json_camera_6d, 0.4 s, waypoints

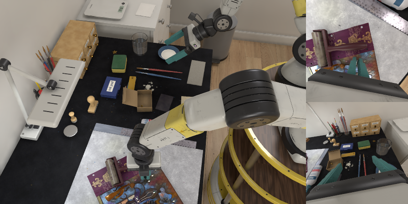R 68 -223 1220, -78 39 49, -2 -80 60, 110. L -29 269 1016, 1 60 80, 100 -3 2, 9. Camera 993, -1 -60 -80
{"right": {"position": [0.068, -0.223, 1.220], "rotation": [-0.620, -0.465, -0.632, -0.019, -0.796, 0.605], "gripper": 0.110}, "left": {"position": [-0.029, 0.269, 1.016], "rotation": [-0.036, -0.797, 0.604, 0.999, -0.033, 0.016], "gripper": 0.009}}

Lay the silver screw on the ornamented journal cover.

{"right": {"position": [0.068, -0.223, 1.220], "rotation": [-0.623, -0.462, -0.631, -0.018, -0.798, 0.603], "gripper": 0.110}, "left": {"position": [-0.028, 0.269, 1.016], "rotation": [-0.025, -0.796, 0.605, 1.000, -0.025, 0.009], "gripper": 0.017}}
